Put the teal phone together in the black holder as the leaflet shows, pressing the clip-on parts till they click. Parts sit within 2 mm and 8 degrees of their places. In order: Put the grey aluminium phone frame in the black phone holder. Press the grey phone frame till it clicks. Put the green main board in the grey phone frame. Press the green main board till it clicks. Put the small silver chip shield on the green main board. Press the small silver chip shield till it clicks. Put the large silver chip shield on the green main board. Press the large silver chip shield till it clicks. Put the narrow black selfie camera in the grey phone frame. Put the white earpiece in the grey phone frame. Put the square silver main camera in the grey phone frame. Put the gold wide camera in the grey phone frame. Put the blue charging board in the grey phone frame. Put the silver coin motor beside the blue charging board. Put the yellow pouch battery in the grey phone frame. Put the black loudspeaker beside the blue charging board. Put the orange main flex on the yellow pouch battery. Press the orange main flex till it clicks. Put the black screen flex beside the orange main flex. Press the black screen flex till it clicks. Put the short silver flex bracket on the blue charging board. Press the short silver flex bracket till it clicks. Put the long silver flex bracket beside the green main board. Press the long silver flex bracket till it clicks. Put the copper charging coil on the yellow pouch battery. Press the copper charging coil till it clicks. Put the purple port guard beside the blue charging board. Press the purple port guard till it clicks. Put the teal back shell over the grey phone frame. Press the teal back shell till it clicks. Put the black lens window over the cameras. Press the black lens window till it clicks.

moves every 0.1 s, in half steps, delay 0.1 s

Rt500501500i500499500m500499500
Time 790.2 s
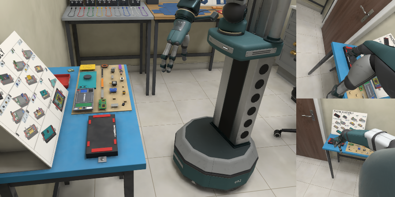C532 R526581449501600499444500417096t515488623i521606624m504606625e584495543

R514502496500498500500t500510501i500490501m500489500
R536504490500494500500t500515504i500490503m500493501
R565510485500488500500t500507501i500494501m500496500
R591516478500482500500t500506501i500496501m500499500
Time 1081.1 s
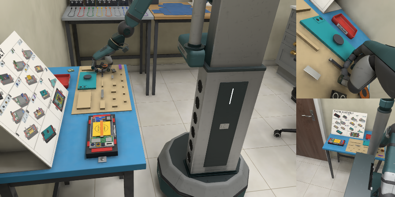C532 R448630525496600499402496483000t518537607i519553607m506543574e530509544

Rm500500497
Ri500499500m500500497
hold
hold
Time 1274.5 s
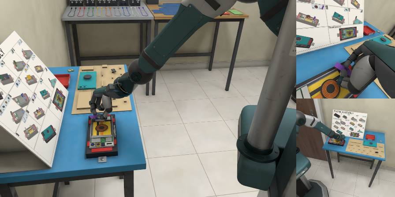C532 R460622423470591473434500575002t518533607i518557608m506544569e554511398

B481500494
B486500495
B490500495
hold
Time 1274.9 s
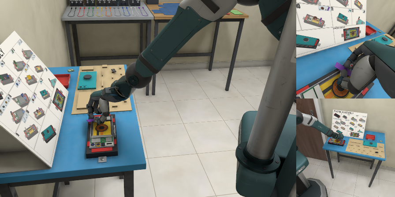C532 R459622419469592474435500576002t518533607i518557608m506544569e552511391

B496500495
B490500490
B479501483
B467501477
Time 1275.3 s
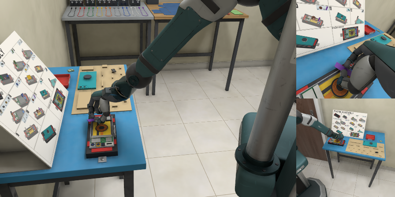C532 R459622419469591474437500578002t518533607i518557608m506544569e552511389

R500500500 B457501472
B448502466
B442502459
B437502456
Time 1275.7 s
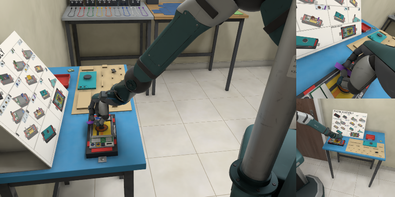C532 R460622416466591478445500584002t517533607i518557608m506544569e549511378

B433503453
B432503450
R502500501 B433503451
B435503454
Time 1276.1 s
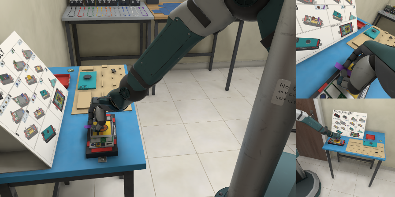C532 R459622410464591483457500591002t518533607i518557608m506544569e543511360

B440503457
B447502462
B456502469
B466501476
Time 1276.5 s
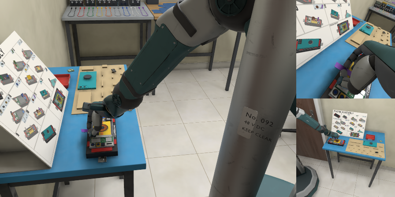C532 R458622405462592487469500595002t518533607i518557608m506544569e535511345

R500500500 B477501484
R498500499 B488500493
hold
hold
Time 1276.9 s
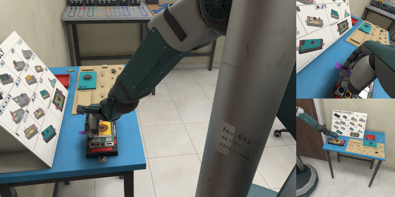C532 R457622402461591489473500596002t518533607i518557608m506544569e530511339

hold
hold
hold
hold
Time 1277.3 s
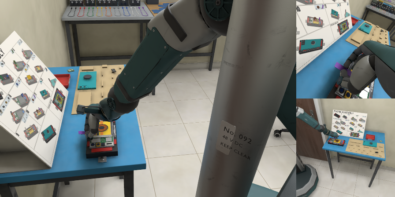C532 R457622403461591489473500596002t517533607i518557608m506544569e530511339

hold
hold
R501500503
R506500523500504500500
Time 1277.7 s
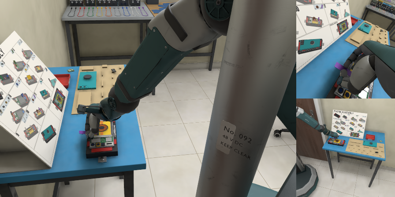C532 R457622403461591489473500596002t518533607i518557608m506544569e530511339

R512498548500508500500
R519498579500512500500
R525498600500514500500
R525500596500514500500
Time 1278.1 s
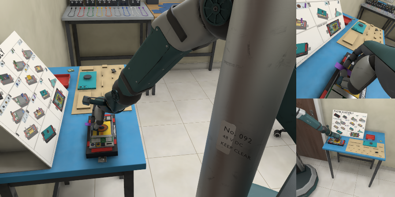C532 R460622415461591491479501598002t517533607i518557608m506544569e531513343

R522500578502510501500
R515498545502506501500
R507498517
hold
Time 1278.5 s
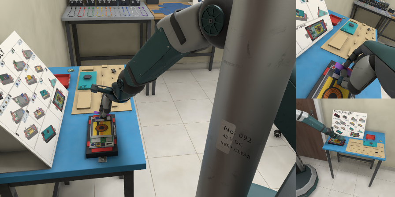C532 R464621429460591494486501599002t517533607i518557608m506544569e533519349

hold
R495504503
R489508503503496499500
R489510501
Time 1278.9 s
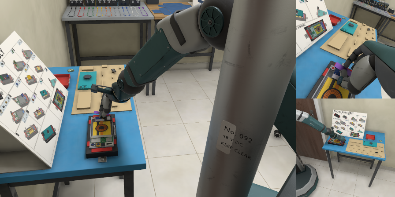C532 R463622429460591494485500599002t517533607i518557608m506544569e533520349

R496506501
R500502500
hold
hold
R501500498
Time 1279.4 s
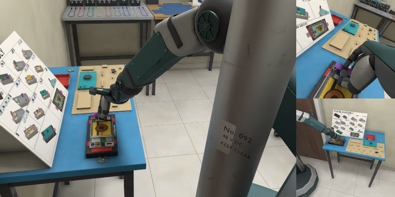C532 R462623429461592494484499599002t517533607i518557608m506544569e532521350

R501502498
R501508498
R500514500
R500512500
hold
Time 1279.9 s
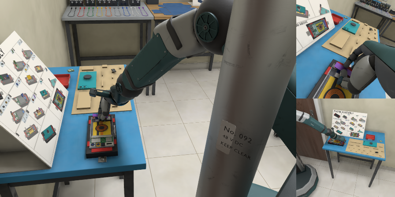C532 R462625429461592494484499599002t518534607i518557608m506544569e531522350

hold
hold
Rt500502499i500498500
Rt500501500i500499500
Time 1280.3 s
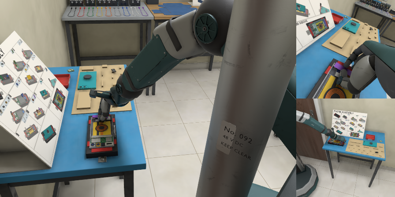C532 R462625429461592494484499599002t518533607i518557608m506544569e531522351

Rt500499500i500501500
Rt500496501i500503499
Rt500494501i500506499
Rt499492501i499508500m500500502
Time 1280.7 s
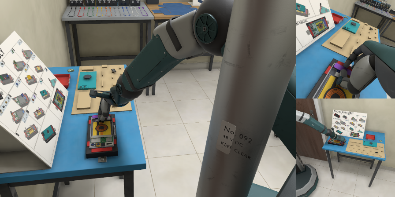C532 R462625429461592494484499599003t518533606i518558608m506544569e531522351

Rt499492500m500500504
Ri499503500m500500504
Rt499496500m500500503
Rm500500502
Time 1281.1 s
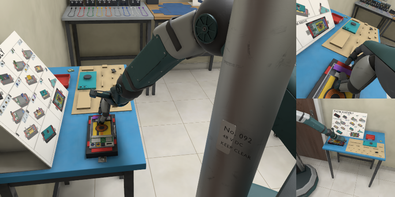C532 R462625429461592494484500599014t518525606i517566608m506543572e531522351

Rt498499501
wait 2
R500498500501496496500t499500500
R497494501503490490500
R497490501507482485500t499501501
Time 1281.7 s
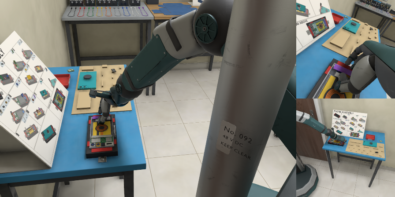C532 R462625429462592494483500599015t517525606i517566608m506543574e531522351

R497484501510476482500t500503500
R498480499512470476500t501503500
R499480497510466474500
R501482496511464472500
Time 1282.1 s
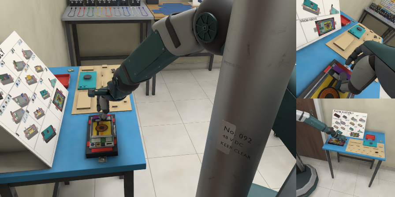C532 R462623429476597494466497594013t517527606i517566608m506543574e531522350

R503482497510464474500
R505486497509468478500
R503490497508474481500
R501494498
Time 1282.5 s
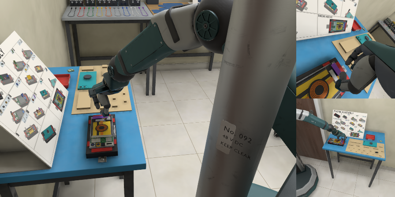C532 R463619429496600498444499583012t517528606i517566608m506543574e531521349

R501496498501496496500
hold
R500500500500500500500
hold
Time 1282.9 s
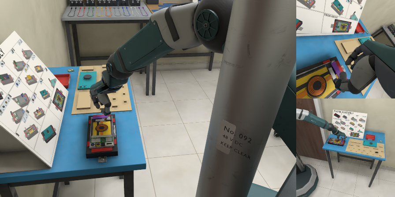C532 R464618429500600500438500579012t517528606i517566608m506543574e531520349

Rt512507502i500506503m499500505
Rt535523500i497534509m498511532
Rt546541489i503559501m496554551
Rt535553475i508561489m498598529
Rt508554467i508542481m500596493
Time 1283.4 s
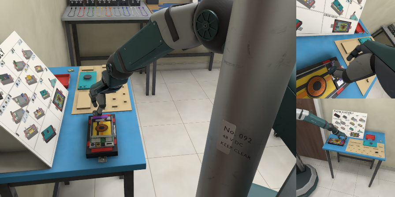C532 R464619429500600500438500579015t551548608i515600617m504556610e531521349

Rt490539474i507517488m502557475
Rt488521486i504506494m501511492
Rt493505499i499492508m500492506
Rt498487509i492463525m499452521
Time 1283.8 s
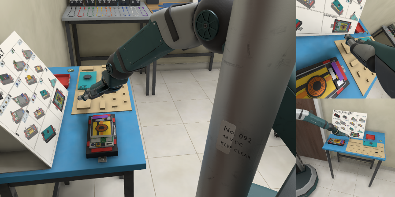C532 R464619429500600500438500579027t559602574i525640600m504649606e531521349

Rt491471514i491428527m500412499
Rt479459509i495421514m502413466
Rt469457497i499447501m503447452
Rt476469494i501477497m502484469
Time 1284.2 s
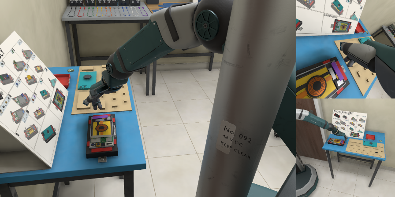C532 R464619429500600500438500579000t547578588i516574629m504560610e531521349

Rt486482496
Rt495495498m500499494
Rt498498498
R501508498t498498499i500497499
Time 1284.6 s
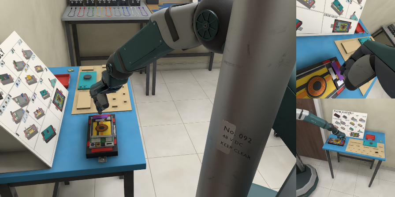C532 R464619429500600500438500579000t523547582i517552626m506544578e531521349

R501514498t498498499i500497499
R501518498i500497499
R503518499
R503518497
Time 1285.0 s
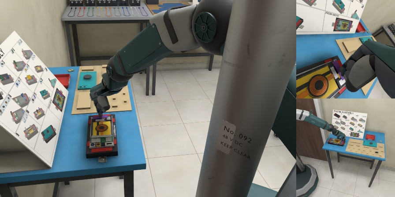C532 R464621429500600500438500579000t521545581i517549625m506544574e530522349

R504522495i500499500
R506526495
R506526495
hold
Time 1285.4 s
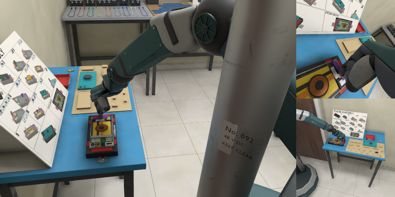C532 R464621429499600501439499579000t521545580i517548624m506544574e530522350

hold
R504518495
R503508497i500501500
R501500498
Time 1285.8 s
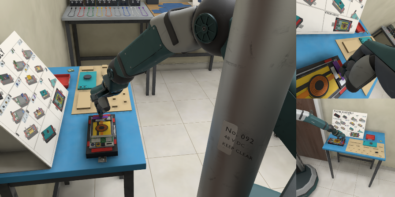C532 R464621429499600501439499579000t521544580i517547624m506544574e530522350

R500490500i500501500
R500478500
R502472501i500502501
R502482501
